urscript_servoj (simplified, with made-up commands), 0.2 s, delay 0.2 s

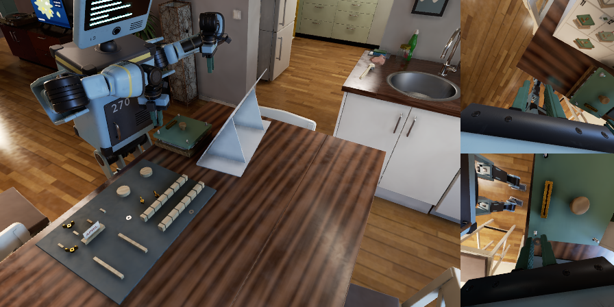R joints 127 20 -99 120 -67 79 -23, 302 -35 116, 0 0 -100, 88 48 0, 15. L joints 118 72 -71 126 118 -115 -93, 290 334 217, 1 -1 -100, 44 -90 1, 29. Torso joints 508. Base. Camera 1154 -691 780, -46 63 -63, 81 59 0
right: servoj([2.2194, 0.3511, -1.7290, 2.0897, -1.1714, 1.3739, -0.4042])
right: rq_move(220)
left: servoj([2.0652, 1.2583, -1.2330, 2.1932, 2.0546, -2.0021, -1.6208])
left: rq_move(188)
set_torso([0.508])
set_base([0.000, 0.000, 0.0000])

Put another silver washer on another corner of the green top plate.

right: servoj([2.2071, 0.0614, -1.6920, 1.8865, -1.1493, 1.3534, -0.3168])
right: rq_move(227)
left: servoj([2.0625, 1.2584, -1.2344, 2.1927, 2.0532, -2.0003, -1.6220])
